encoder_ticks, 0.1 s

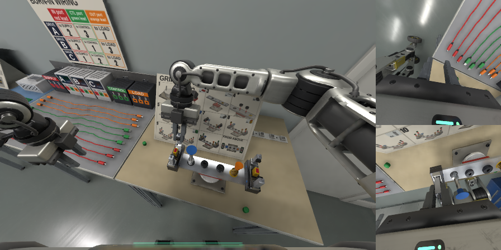R joints 82 11 -87 86 -78 90 90, 371 31 1007, -33 9 -94, -26 -96 0, 13. L joints 87 90 -97 130 -96 82 131, 301 350 992, 0 0 -100, 100 1 0, 29. Torso joints 490. Base. Head 0 49. Camera 118 0 1360, 66 0 -75, 0 -100 0
2981,2176,1054,3025,1164,3077,3069,13,3039,3071,945,3526,951,2985,3537,29,490,0,0,2048,2048,2603

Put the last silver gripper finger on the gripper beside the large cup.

2976,2176,1050,3024,1159,3071,3067,0,3039,3071,945,3526,951,2985,3537,29,490,0,0,2048,2048,2602
